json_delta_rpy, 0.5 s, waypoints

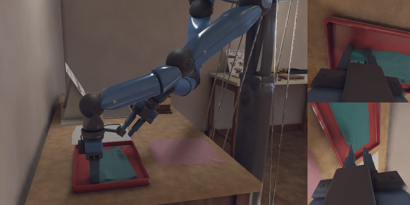R 530 137 93, 64 -4 -76, 76 -5 64, 24. L 672 311 19, 0 0 -100, -7 -100 0, 36. Base. Camera 745 1163 460, -29 -93 -24, -96 29 1

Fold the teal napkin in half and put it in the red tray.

{"right": {"position": {"x": 0.6, "y": 0.4, "z": -0.3}, "rotation": {"roll": -0.1, "pitch": 0.0, "yaw": -0.1}}, "left": {"position": {"x": -0.7, "y": 0.1, "z": -3.2}, "grip": 0.33}, "base": {"forward": 0.0, "left": 0.1, "turn_left": 0.0}}
